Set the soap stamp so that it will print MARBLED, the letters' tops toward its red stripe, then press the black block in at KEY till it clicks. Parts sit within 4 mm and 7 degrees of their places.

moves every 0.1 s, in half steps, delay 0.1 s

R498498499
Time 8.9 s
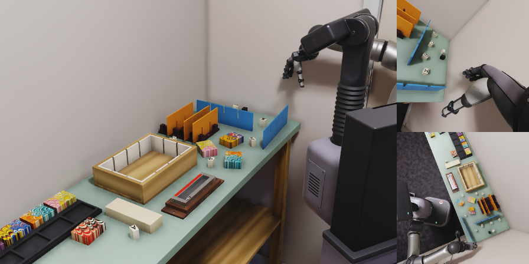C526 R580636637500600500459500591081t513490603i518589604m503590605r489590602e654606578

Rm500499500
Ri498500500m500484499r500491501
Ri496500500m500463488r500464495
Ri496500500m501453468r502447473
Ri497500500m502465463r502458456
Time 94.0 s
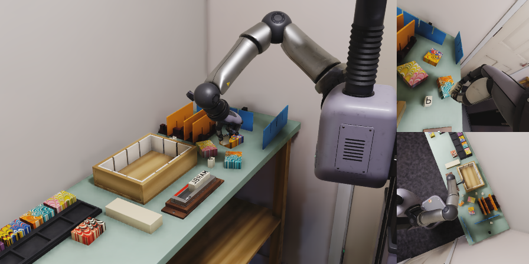C526 R518653564487597521585500553010t513522604i514551605m506537553r491536547e553576581

R464498443500420500500
R466498444500420500500
R466498444499420502500
R466498444500420500500
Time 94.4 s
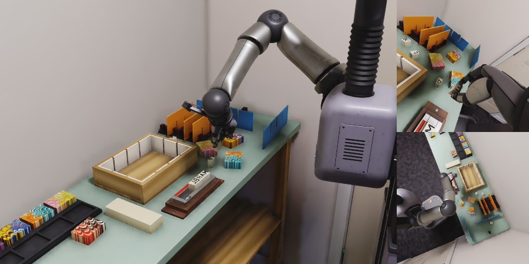C526 R512653555480597513555500584010t513522604i514551605m506537553r491536547e550574576

R464498443500422500500
R464498443500422500500
R464500443500422500500
R464498443499420502500
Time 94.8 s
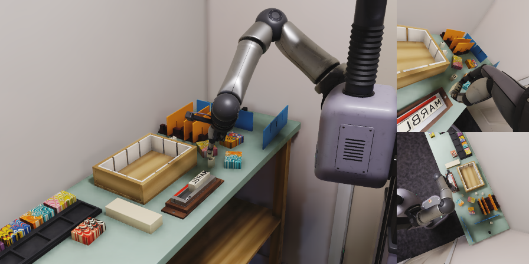C526 R506653546476597504515500599010t513522604i514551605m506537553r491536547e549572573

R463498445499420502500
R463498445499420502500
R463500445500420500500
R463502445500420500500e504510512
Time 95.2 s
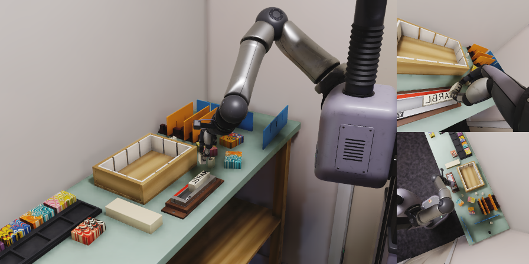C526 R500653537477597493471500596010t513522604i514551605m506537553r491536547e549572572

R463506445500420500500e501514516
R463510445499422502500e498520516
R467522450499430502500t503512497m500501499r500501500e492522511
R473536459499442502500e485528507
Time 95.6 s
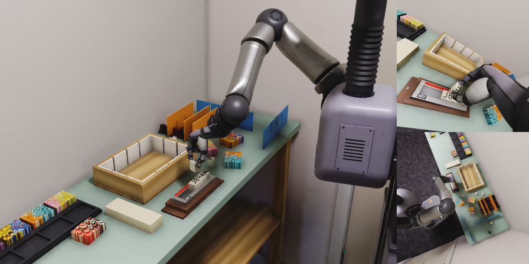C526 R494654528482597484434501575010t513522604i514551605m506537553r491536547e549573574

R481548472500462500500e479532502
R490554483
R496544492
R500532497
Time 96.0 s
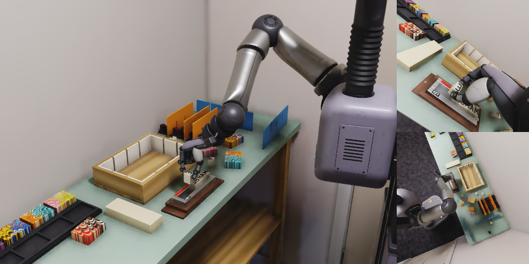C526 R491661522487597480417501556011t515522604i514551605m506538552r491536547e546578575

R501518498
hold
Rt500512497
hold
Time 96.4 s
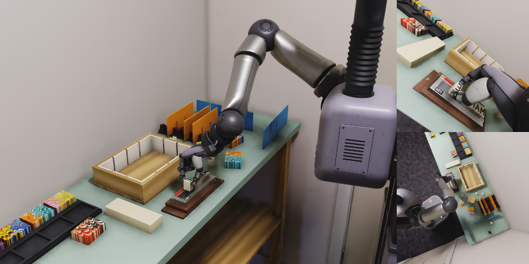C526 R491665522487597479416501555011t515522604i514551605m506538552r491536547e544580574

hold
R502500504504496501500
R503502510506496499500
R503504510506496499500
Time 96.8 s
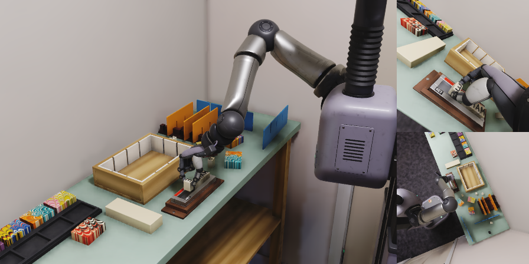C526 R491665522487597480416500555011t514522604i514551605m506538552r491536547e544580574

R503508507
R502514501
R501518498
R501522498
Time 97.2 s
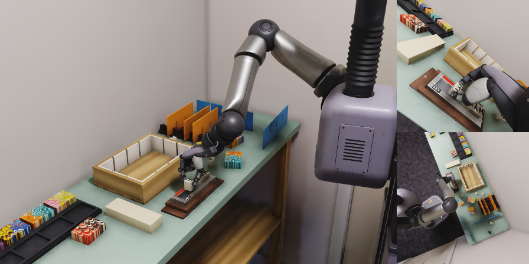C526 R491666524488598482415499553011t514522604i514551605m506538552r491536547e545581574

R503522500
R503518502
R503512502
hold
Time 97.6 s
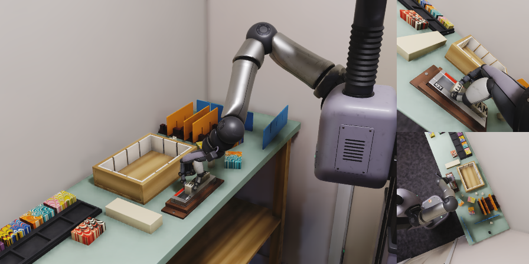C526 R491670524488598482415499553011t514522604i514551605m506538552r491536547e543583574

hold
hold
hold
Rt500506499i500494499
R500504500t500499500i500499500
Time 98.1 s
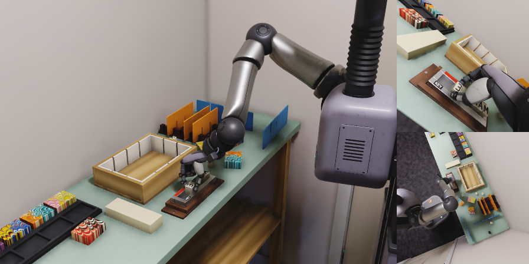C526 R491670524488598482415499553011t514522604i514551605m506538552r491536547e543583574

Rt500498500i500501500
R500502500t500497500i500503500
R501498498t500496500i500504500
R501488498t499492500i500512500m500499502r500499502
R501462498t499485500i500519499m500498506r500499504
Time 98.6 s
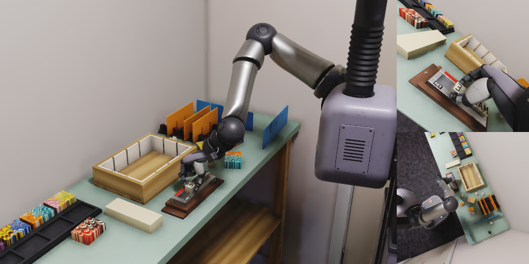C526 R491670524488598482415499553016t514518604i514555605m506538552r491536547e543583574

R500434503t499489500m500499507r500499504
R506408526503502500500t499496500i499506500m500499506r500499505e556450528
R514398556503504500500t499501500m499500504r500499504
R524412598502508497500r500499504
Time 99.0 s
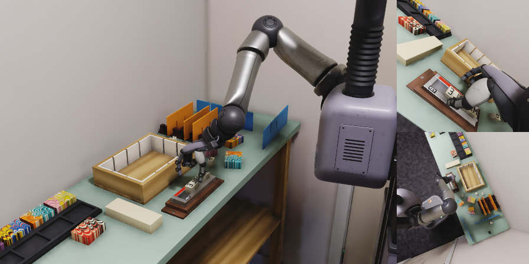C526 R492661526488598482416499554034t513507604i513571605m506536560r491535552e547578576

R532438631503508495500m500500502
R536464653505510493500t500501500
R538482664505512493500
R540492665505512493500e627542577
